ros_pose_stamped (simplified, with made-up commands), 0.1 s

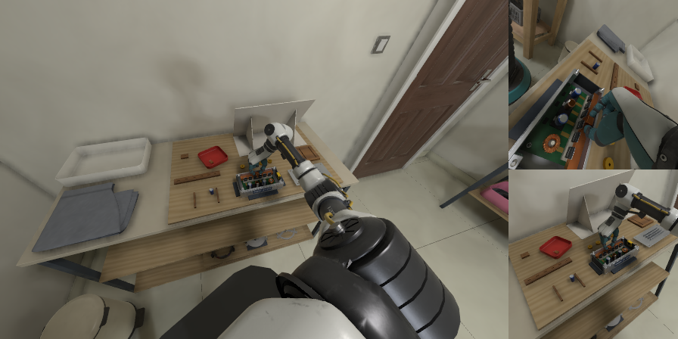R 476 -415 60, 0 0 -100, 43 90 0, 10, tips 15 29 124, 16 62 125, 7 44 64, -10 42 57, -22 41 52. Base. Head -39 45. Camera 69 -56 658, 52 -44 -73, -63 -78 2
pose: {position: {x: 0.4762, y: -0.4146, z: 0.0595}, orientation: {x: 0.222, y: 0.975, z: 0.000, w: 0.002}}
gripper: {position: 0.0097}
thumb: {thumb_x: 0.0150, thumb_y: 0.0287, thumb_z: 0.1239}
index: {index_x: 0.0155, index_y: 0.0624, index_z: 0.1248}
middle: {middle_x: 0.0069, middle_y: 0.0444, middle_z: 0.0638}
ring: {ring_x: -0.0100, ring_y: 0.0425, ring_z: 0.0567}
little: {little_x: -0.0220, little_y: 0.0408, little_z: 0.0515}
base: {forward: 0.0000, left: 0.0000, turn_left: 0.000}
head: {pan: -0.681, tilt: 0.792}

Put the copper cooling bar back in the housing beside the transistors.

pose: {position: {x: 0.4761, y: -0.4145, z: 0.0589}, orientation: {x: 0.222, y: 0.975, z: 0.000, w: 0.002}}
gripper: {position: 0.0141}
thumb: {thumb_x: 0.0149, thumb_y: 0.0269, thumb_z: 0.1240}
index: {index_x: 0.0146, index_y: 0.0690, index_z: 0.1248}
middle: {middle_x: 0.0064, middle_y: 0.0437, middle_z: 0.0694}
ring: {ring_x: -0.0100, ring_y: 0.0407, ring_z: 0.0603}
little: {little_x: -0.0209, little_y: 0.0392, little_z: 0.0561}
base: {forward: 0.0001, left: -0.0001, turn_left: 0.000}
